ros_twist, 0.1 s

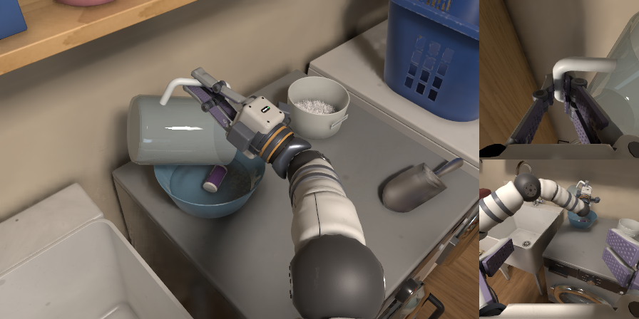R 265 -54 1198, 39 87 -29, 91 -40 2, 120. L 654 411 1130, 57 78 26, 4 29 -96, 10. Camera 79 331 1563, 68 1 -73, 5 -100 3

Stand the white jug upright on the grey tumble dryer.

right_twist: {linear: {x: 0.000, y: 0.000, z: 0.000}, angular: {x: 0.00, y: 0.00, z: 0.00}}
right_gripper: {position: 0.120}
left_twist: {linear: {x: -0.023, y: -0.033, z: 0.056}, angular: {x: -0.69, y: -0.28, z: 0.00}}
left_gripper: {position: 0.001}
